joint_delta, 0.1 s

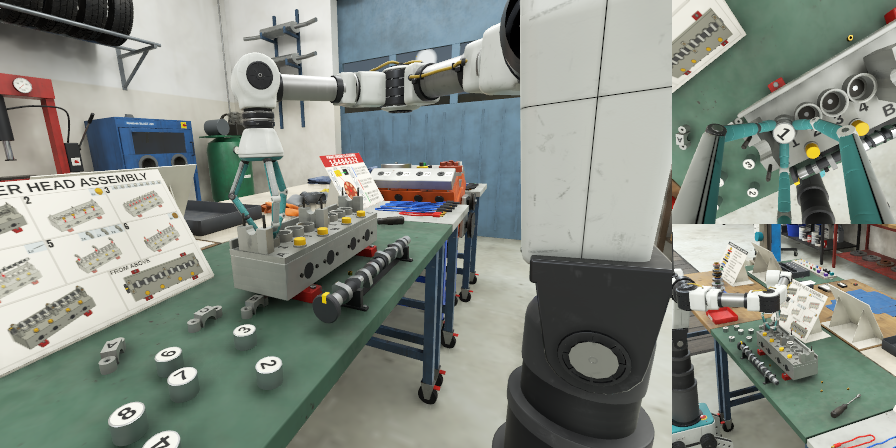R joints 95 39 -91 97 -89 89 25, 519 -99 920, 0 1 -100, -84 -55 -1, 29, tips 0 -20 198, 17 11 199, -19 12 199. Torso joints 319. Base. Camera 49 368 1083, 53 -82 -23, -84 -54 -4

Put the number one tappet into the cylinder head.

R500500500500499499500499t500499500i501500501m499500501 B500500500
